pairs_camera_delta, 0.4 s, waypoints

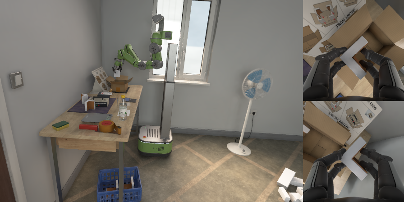R -433 -494 2392, -53 78 33, -48 -60 64, 32, tips 19 -24 146, 18 24 146, -18 24 146, -18 -24 146. L -433 -365 2204, -34 75 56, 72 -17 67, 30, tips 18 24 146, 18 -23 146, -18 -23 146, -18 24 146. Base. Camera 657, 6 -94 -33

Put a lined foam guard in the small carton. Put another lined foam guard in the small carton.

R: position x=+0 y=+1 z=-2 rotation rx=+0.1 ry=+0.0 rz=-0.1 grip=-15 thumb thumb_x=+0 thumb_y=+7 thumb_z=-2 index index_x=+1 index_y=-12 index_z=-3 middle middle_x=+1 middle_y=-12 middle_z=-4 ring ring_x=+1 ring_y=+12 ring_z=-4 | L: position x=+0 y=+0 z=-2 rotation rx=+0.1 ry=+0.0 rz=+0.0 grip=-15 thumb thumb_x=+0 thumb_y=-9 thumb_z=-3 index index_x=+0 index_y=+12 index_z=-3 middle middle_x=+0 middle_y=+13 middle_z=-3 ring ring_x=+0 ring_y=-12 ring_z=-3 | base forward=-19 left=-21 turn_left=+0.0
